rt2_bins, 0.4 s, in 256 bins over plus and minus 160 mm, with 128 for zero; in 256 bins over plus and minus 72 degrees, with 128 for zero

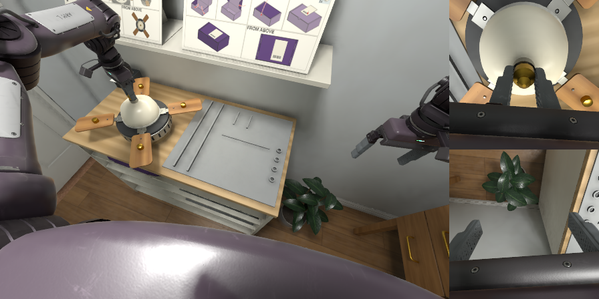R 433 -358 1092, 0 0 -100, 0 100 0, 110. L 601 477 1039, 0 0 -100, 51 86 0, 26. Base. Head 10 57. Camera 124 13 1497, 53 10 -84, 18 -98 0

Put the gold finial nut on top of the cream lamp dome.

0 128 128 128 128 128 128 0 128 128 128 128 128 50 255 128 128 128 128 128
